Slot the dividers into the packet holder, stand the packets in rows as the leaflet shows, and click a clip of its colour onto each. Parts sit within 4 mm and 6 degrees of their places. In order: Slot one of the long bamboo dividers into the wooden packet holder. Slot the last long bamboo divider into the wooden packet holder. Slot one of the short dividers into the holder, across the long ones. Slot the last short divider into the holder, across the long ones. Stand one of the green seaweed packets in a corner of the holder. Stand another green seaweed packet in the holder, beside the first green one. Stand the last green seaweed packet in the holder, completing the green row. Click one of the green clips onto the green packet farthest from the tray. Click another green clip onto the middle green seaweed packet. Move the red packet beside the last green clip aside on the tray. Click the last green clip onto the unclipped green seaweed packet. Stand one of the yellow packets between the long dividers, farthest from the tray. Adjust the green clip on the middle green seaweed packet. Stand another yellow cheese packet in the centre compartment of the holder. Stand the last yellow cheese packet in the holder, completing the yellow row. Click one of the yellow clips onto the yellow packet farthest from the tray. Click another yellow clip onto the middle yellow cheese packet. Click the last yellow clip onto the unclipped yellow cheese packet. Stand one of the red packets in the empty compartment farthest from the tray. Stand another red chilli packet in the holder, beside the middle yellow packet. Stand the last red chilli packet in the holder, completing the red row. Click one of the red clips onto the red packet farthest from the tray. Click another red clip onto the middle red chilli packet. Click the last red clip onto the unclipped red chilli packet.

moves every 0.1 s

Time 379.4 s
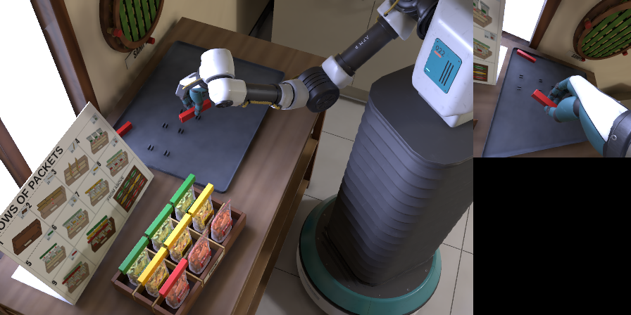C555 R471762477507599488434514574008t517538625i522562624m505560621r490540566l478539559e555749483

R492490494
R498495497500502501500
hold
hold
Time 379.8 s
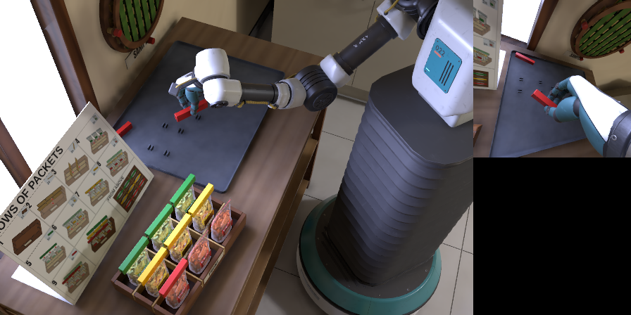C555 R470761476506599488437513576008t517538625i522562624m505560621r490540566l478539559e552745481

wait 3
R502498500
hold
hold
R502498500
hold
hold
B501500504
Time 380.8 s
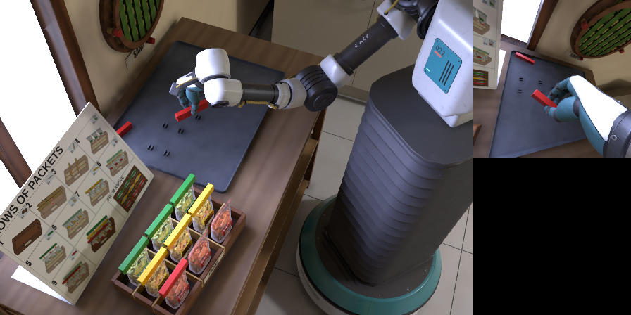C555 R470761477506599488437513576008t517538625i522562624m505560621r490540566l478539559e553746481

B503502514
B506504529
B510506545
B513507558
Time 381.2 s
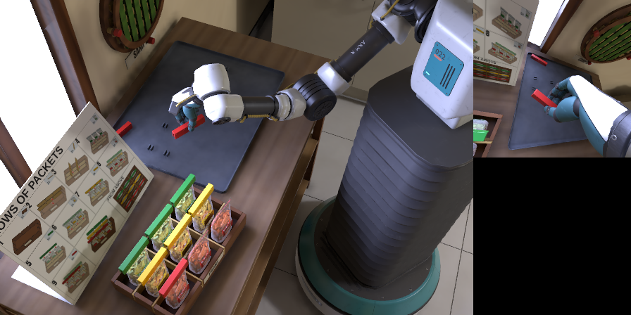C555 R468761458507599488430513570008t517538625i522562624m505560621r490540566l478539559e550746472

B515509567
B515510573
B516510575
R503498501500500500500 B515509572
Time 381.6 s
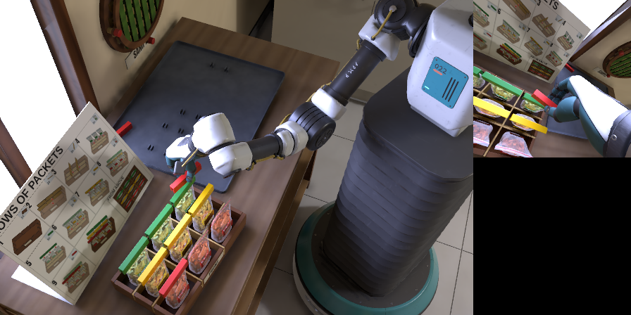C555 R470761417509599490417513554008t517538625i522562624m505560621r490540566l478539559e548746449

R502498502 B515509568
B512508558
B510506545
B506504530
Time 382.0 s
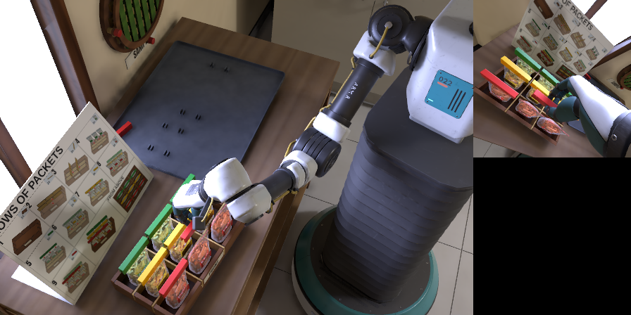C555 R476761387511599492410513541008t517538625i522562624m505560621r490540566l478539559e549746429

B503501515
hold
hold
hold
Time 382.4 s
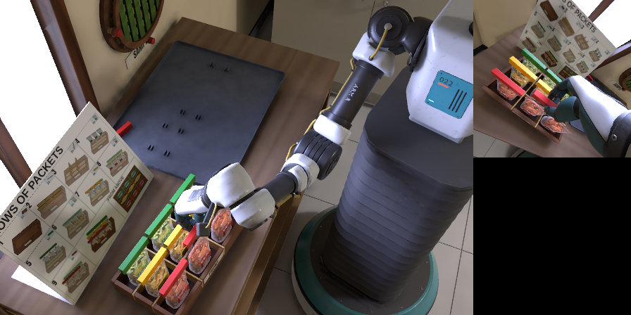C555 R477761386511599492409514539008t517538625i522562624m505560621r490540566l478539559e549746427

hold
hold
R502498499
hold
hold
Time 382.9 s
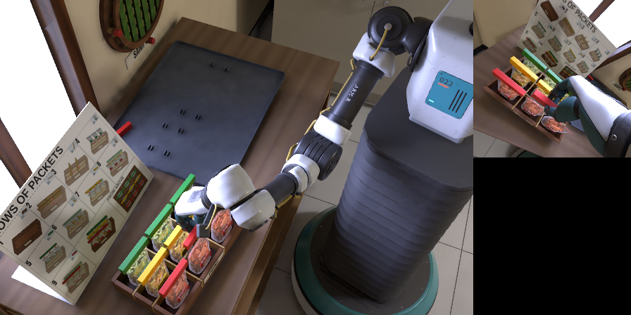C555 R477761385511599492409514539008t517538625i522562624m505560621r490540566l478539559e549746426

R501504500499500501500
R502510498
R502514497498500502500
R502513497
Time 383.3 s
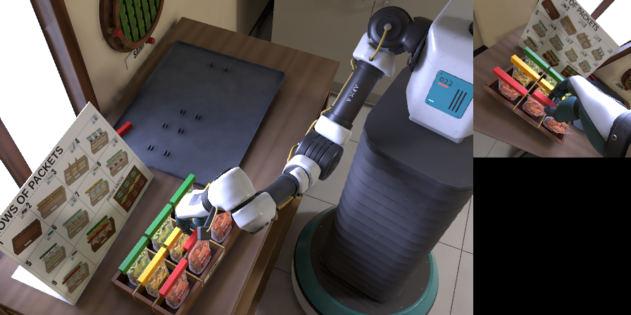C555 R477765384510599490409513539008t517538625i522562624m505560621r490540566l478539559e550748427

R502513498
R502512499499500501500
R502514500
R501514501
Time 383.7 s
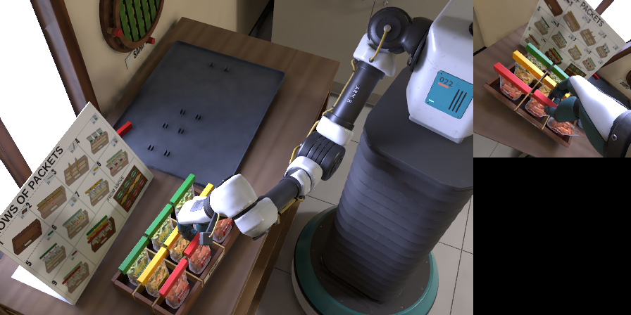C555 R477770384509599489409512539008t517538625i522562624m505560621r490540566l478539559e552750429

R501516500
R501516500
R502512500
hold
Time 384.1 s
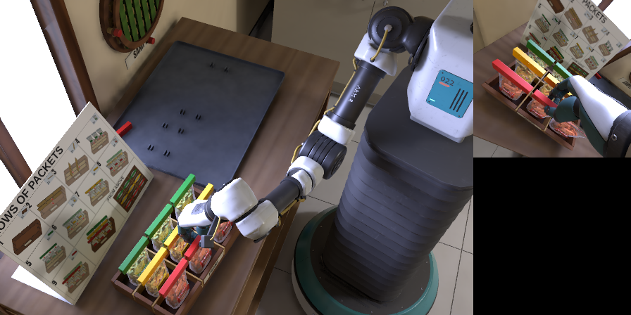C555 R477774384507599488409511539008t517538625i522561624m505559621r490540566l478539559e553751430

R502511500501500498500
R502510500
R502504500
R502498500
